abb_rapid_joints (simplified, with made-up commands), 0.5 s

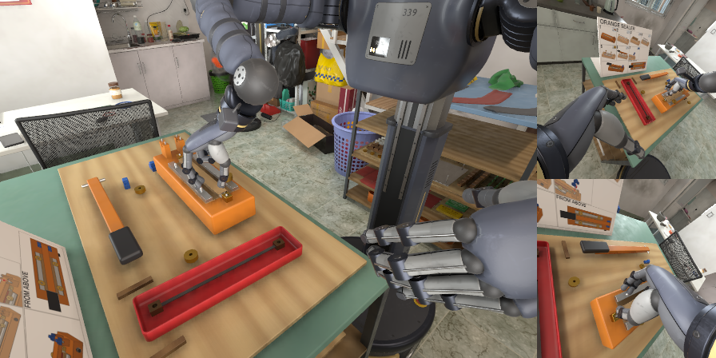R joints 96 15 -113 93 66 -92 131, 560 -90 126, -1 -1 -100, 65 -76 0, 31, tips 14 24 124, 24 70 126, 6 70 125, -10 40 66, -22 39 60. L joints 34 50 -7 87 102 -89 20, 517 298 255, -36 -74 -57, -93 31 18, 96, tips 15 12 123, 21 -106 124, 4 -106 125, -13 -107 122, -28 -104 102. Torso joints 728. Base. Camera 766 371 441, -51 -67 -54, -78 63 -3
T_ROB_R: MoveAbsJ [96.4,15.1,-113.5,93.3,66.2,-91.7,130.8], v10, fine, tool0;
T_ROB_R: g_MoveTo 31.2;
T_ROB_R: Set_thumb [14.4,23.8,124.1];
T_ROB_R: Set_index [23.5,70.0,125.6];
T_ROB_R: Set_middle [6.1,69.9,125.2];
T_ROB_R: Set_ring [-9.8,40.3,65.8];
T_ROB_R: Set_little [-21.5,39.4,59.6];
T_ROB_L: MoveAbsJ [34.4,50.1,-6.8,86.6,101.5,-89.2,20.3], v10, fine, tool0;
T_ROB_L: g_MoveTo 96.0;
T_ROB_L: Set_thumb [15.0,12.0,123.1];
T_ROB_L: Set_index [21.1,-105.7,124.2];
T_ROB_L: Set_middle [4.0,-106.2,125.3];
T_ROB_L: Set_ring [-12.5,-106.9,121.5];
T_ROB_L: Set_little [-28.1,-104.4,102.2];
Set_torso [727.8];
Set_base [0.0,0.0,0.0];

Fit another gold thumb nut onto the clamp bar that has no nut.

T_ROB_R: MoveAbsJ [91.6,13.9,-116.3,81.4,54.1,-61.4,94.9], v300, fine, tool0;
T_ROB_R: g_MoveTo 31.3;
T_ROB_R: Set_thumb [14.3,23.9,124.8];
T_ROB_R: Set_ring [-9.9,40.2,65.3];
T_ROB_R: Set_little [-21.4,39.4,59.7];
T_ROB_L: MoveAbsJ [34.8,50.2,-6.8,86.6,101.6,-89.4,20.6], v10, fine, tool0;
Set_torso [725.2];
